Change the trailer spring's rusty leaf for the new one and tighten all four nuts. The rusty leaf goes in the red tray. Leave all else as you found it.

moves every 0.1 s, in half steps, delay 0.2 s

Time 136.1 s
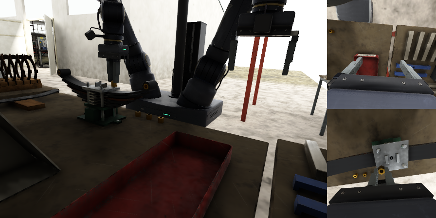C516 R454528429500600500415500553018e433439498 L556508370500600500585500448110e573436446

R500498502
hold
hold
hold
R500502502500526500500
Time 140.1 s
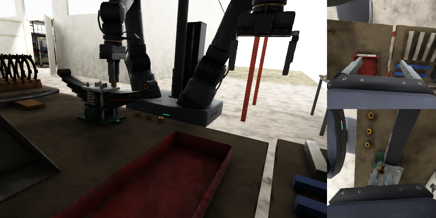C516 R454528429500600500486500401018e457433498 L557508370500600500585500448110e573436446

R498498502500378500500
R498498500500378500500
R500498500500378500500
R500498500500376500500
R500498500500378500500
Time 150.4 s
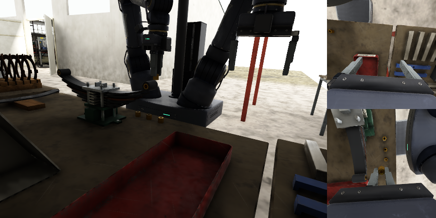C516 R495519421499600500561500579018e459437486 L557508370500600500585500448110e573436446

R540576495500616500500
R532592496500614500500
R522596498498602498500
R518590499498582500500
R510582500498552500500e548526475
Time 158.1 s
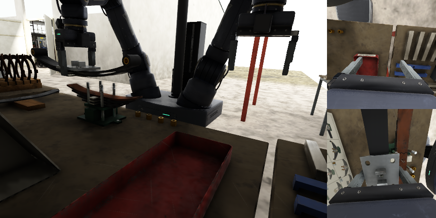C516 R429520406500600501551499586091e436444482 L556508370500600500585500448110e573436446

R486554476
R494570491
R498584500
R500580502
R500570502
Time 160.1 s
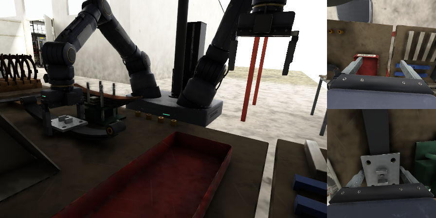C516 R423563395500600499552501586105e431463462 L557508370500600500585500448110e573436446

hold
hold
hold
hold
R500482502 L486498511500494500460
R500462502 L467500518500486500500
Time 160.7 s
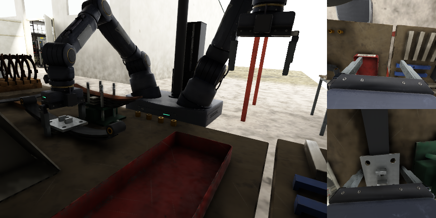C516 R423563395500600500552500586108e431463461 L557508370500600500585500448110e573436446

R500432502e514472520 L441502531500476500500
R499412504 L422504540500468500500
R490396510500504500500 L400506552500458500500
R477398518500510500477 L385508559500452500500
R456420536500522500500 L377508563500450500500
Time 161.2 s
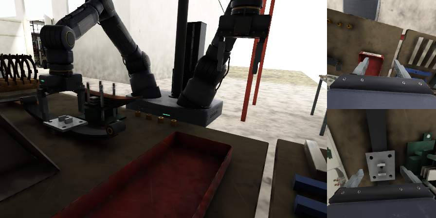C516 R423549395500600500552500586108e433458465 L544509377500600500594500465070e573436448

R436448552500534500500 L377508561500450500500
R415476568500546500500 L375508561500448500500
R402496578500552500500 L379508560500448502500
R395506584500556500500 L379508562500448502500
R393506584500556500500 L379508562500450502500
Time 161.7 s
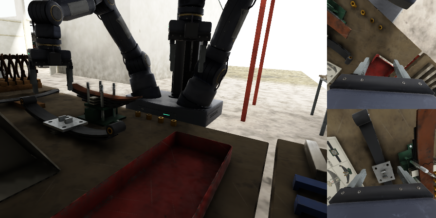C516 R408534407500600500573500568085e430450477 L512512392501600500600499509070e569436444

R393506584500556500500 L377508561500450500500
R392506586502558500500 L375510561500448502500
R395508584502556500500 L377510561498448502500
R397506581500556500500 L381508560498448502500
R397506581500554502500 L383508560500450500500
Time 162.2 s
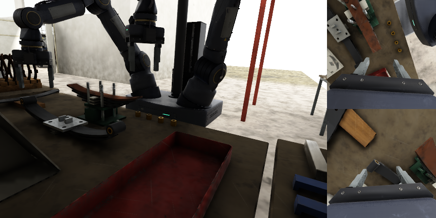C516 R381536429500600500597500524085e423448488 L481514408500600500586499551070e554436436

R393506584500556502500 L385508559500450502500
R397506581500556500500 L401508550500458502500
R401504581500554500500 L420508541500466502500
R411504573500548500500 L441514531500478502500
R425504560500540502500 L456518524500486502500
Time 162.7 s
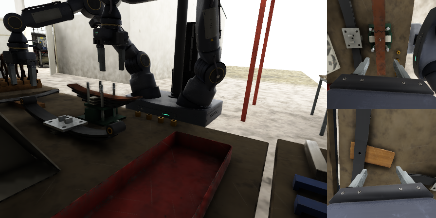C516 R354538450501600500597499475085e415452493 L453517422501600500559500581070e529439436

R449502542500528502500 L469522518
R466500528500520502500 L476522514
R484498515 L489514508
hold
hold
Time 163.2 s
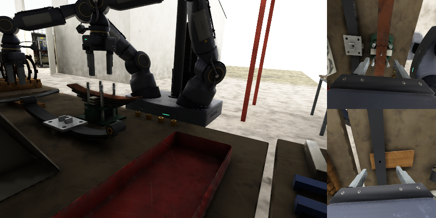C516 R338540462500600500586500449085e407458494 L442522427500600500551500586070e518443437

R504498499
hold
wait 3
R506496499 L504498499
L506498499
R504496499
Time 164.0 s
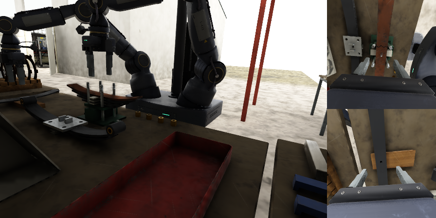C516 R338540462500600500586500449085e407459494 L442522427500600500551500586070e518443437

hold
hold
R502516502500500500485 L502518502
R503536504 L502536502
R501554506 L502550500
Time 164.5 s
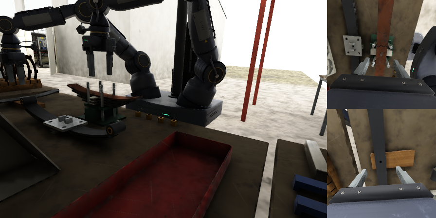C516 R339540462500600500586500449085e407458494 L443522427500600500551500586070e518443437

R501556506e489518486 L500548500
R503550504 L502548502
R503542504 L504546501
R502532502 L504540499e488512488
R502528502 L502534500e488512488
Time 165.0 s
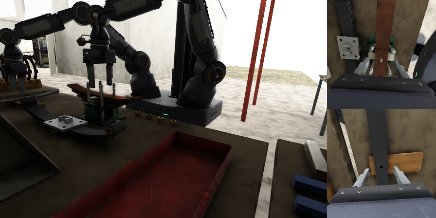C516 R338552463500600500586500449070e404462492 L442533427500600500551500586070e515445436

R502516500 L502520500e491508494
L502506502e496504499
Le498502500
R502496502500500500464 L502498502500500500464
hold
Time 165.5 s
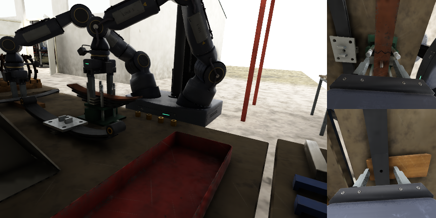C516 R338558463500600500586500449070e403464491 L442541427500600500551500586070e512447434

hold
R504498499
hold
hold
hold
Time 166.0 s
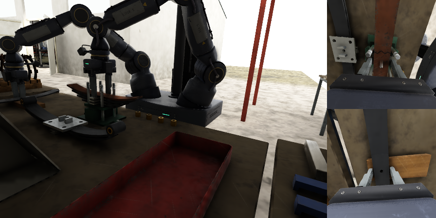C516 R338558463500600500586500449045e403464491 L442541427500600500551500586049e512447434

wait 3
R502478500 L502480502
R504458499 L502460502
R510426498498498502500 L502438502
R522404496498492502500 L504426501
R548398485500480500500 L506424497
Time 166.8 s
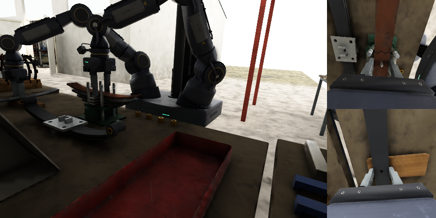C516 R338555463501600500586500449045e404463491 L442538427501600500551499586045e513446435

R577410476500468500500 L508434490498504500500
R602416466500458500500 L519456470500514500500
R615418461500452500500 L533474447500528502500
R622424458500448500500 L550488416500540502500
R630434456500446500500 L561492396500550500500e546508449
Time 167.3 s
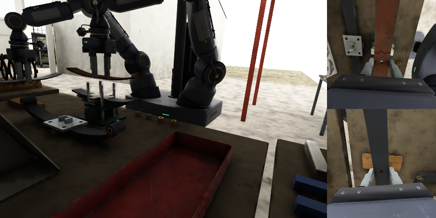C516 R352534458500600500595500468045e416449498 L444523425500600500555500583045e519443436

R633450458500444500500 L568494382500554500500
R636464455500444498500 L572496379500558500500
R638480455500442498500 L574494377498560500500
R642490454500440498500 L575496375498562500500
R638496455500442500500 L572498379498558500500
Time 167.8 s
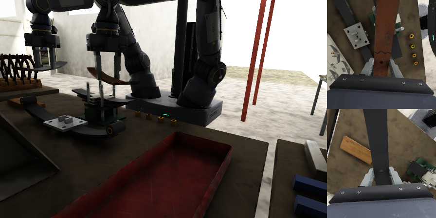C516 R384521447500600500599500515045e429439507 L458522399500600501586500551045e530444425

R640496455498442500500 L574504377500556498500
R638496455498442500500 L570512380500552500500
R635498458500444498500 L570524380498550500500
R619498462500450498500 L568536382498544500500
R600498468500458500500 L567546384498540500500
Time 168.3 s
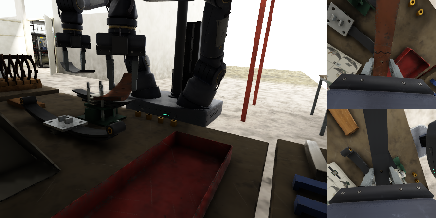C516 R419520435499600500578501563045e435436508 L476524367500600501600500501045e538451413

R571502477500470500500 L565552387498538500500
R544508486500482500500 L562552391498536500500
R521516494500492498500 L556548403498532498500
R510520500500496498500 L548540416498526498500
R503512504500498500500 L534528441498518500500
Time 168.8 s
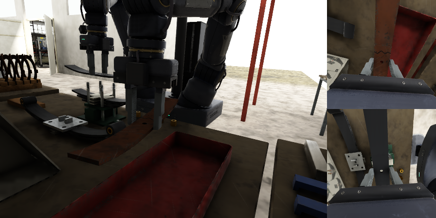C516 R441522427499600500553500585045e438437501 L493536337500600500594500465045e540466399

L522516462498512500500
R500494502 L507502484
L502496498500502500500
hold
L499494504
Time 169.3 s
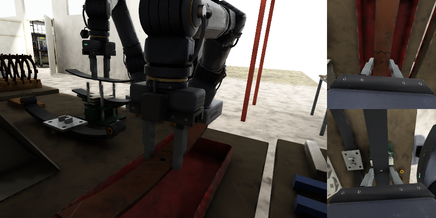C516 R443525426500600500551500586045e438437499 L501544322500600500587500451045e538478391

hold
hold
R499494504 L499492504
R497496507 L497492505
L495492505
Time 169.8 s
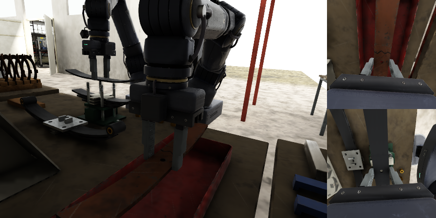C516 R442525426500600500551500586045e438437499 L501545322500600500587500450045e538479391

L497492505
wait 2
R500496502
R501500504
R501504504
R501506506
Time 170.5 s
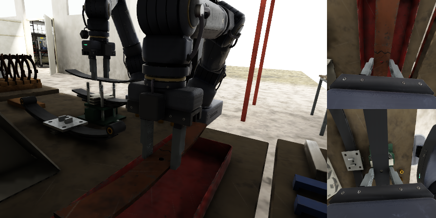C516 R442526427500600500551500586045e438437500 L500544322500600500587500450045e538479391

R501506504
R501506504
R500504502
R500504502
R500504502
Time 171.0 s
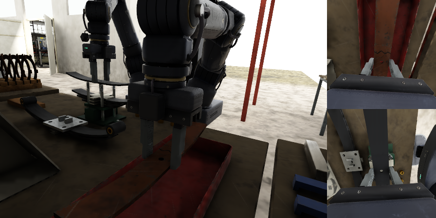C516 R442528427500600500551500586045e438437499 L500544322500600500587500450045e538479391

R501506504
R501506504
R501506504
R500504502
R498504502
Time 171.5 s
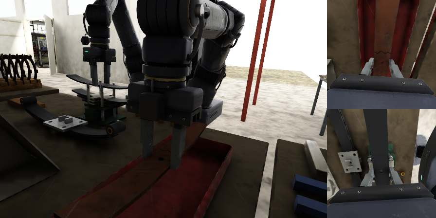C516 R442531427500600500551500586045e437438498 L500544322500600500587500450045e538479391

R498502502
hold
hold
hold
R500506502e506500491 L503506504
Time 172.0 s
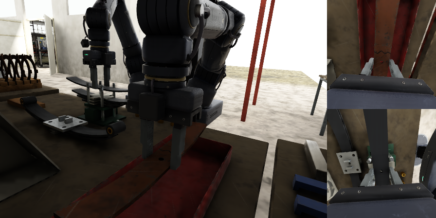C516 R442533427500600500551500586045e437438497 L500544322500600500587500450045e538479391

R500518502 L504522501
R500524502 L506544501500498500500e508522488
R501520504 L506552499500496500500
R501514504 L504546501500496500500
R501510504 L503532504
R500504502 L501522504
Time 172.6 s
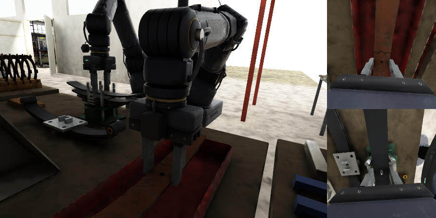C516 R442538427500600500551500586045e438439494 L501553322500600500587500452045e539482390

L500514502
L500512502
L501510504
L501504504
R500500502500500500521 L499502504500500500521
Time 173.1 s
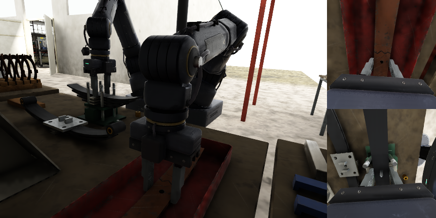C516 R442541427500600500551500586045e438439493 L501561322500600500588500452045e539484389

hold
hold
hold
L500498502
hold
